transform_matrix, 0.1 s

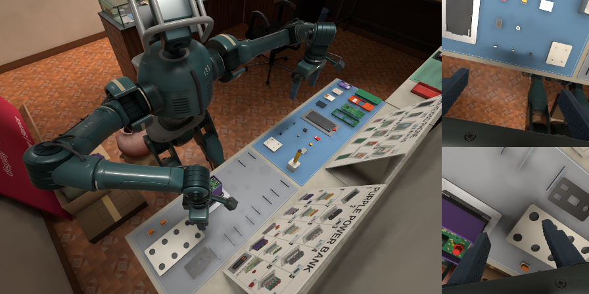R 446 -228 117, 0 1 -100, 74 -68 -1, 64. L 352 335 234, 0 0 -100, 0 -100 0, 110. Base. Camera 669 -351 778, -46 40 -79, 66 75 0
right matrix: 0.676 0.737 0.000 0.446 0.737 -0.676 0.013 -0.228 0.009 -0.009 -1.000 0.117; gripper: 0.064
left matrix: 1.000 0.001 0.000 0.352 0.001 -1.000 -0.001 0.335 0.000 0.001 -1.000 0.234; gripper: 0.110
base: 0.000 0.000 0.000

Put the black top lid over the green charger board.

right matrix: 0.415 0.910 0.004 0.476 0.910 -0.415 0.011 -0.262 0.012 -0.001 -1.000 0.091; gripper: 0.060
left matrix: 1.000 0.001 0.000 0.353 0.001 -1.000 0.000 0.335 0.000 0.000 -1.000 0.234
